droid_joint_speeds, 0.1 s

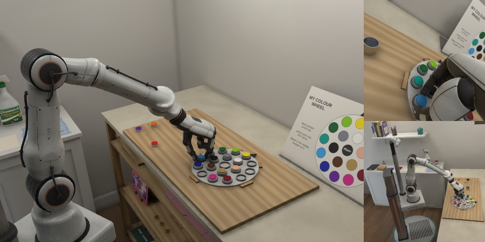R joints 17 4 122 -44 28 46, 579 -192 46, 1 0 -100, 76 -65 1, 11, tips 21 44 176, 22 89 177, 9 64 90, -15 61 80, -31 60 73. Torso joints 401. Base. Camera -442 -905 805, 71 55 -44, 58 -81 -7

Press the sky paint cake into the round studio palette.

[0.00, -0.02, -0.01, 0.04, 0.03, -0.06, 0.91, 0.004, -0.014, 0.000, -0.001, 0.015, 0.001, 0.000, 0.000, 0.000, 0.000, 0.000, 0.000, 0.000, 0.000, 0.000, 0.002, 0.000, 0.000, 0.00]
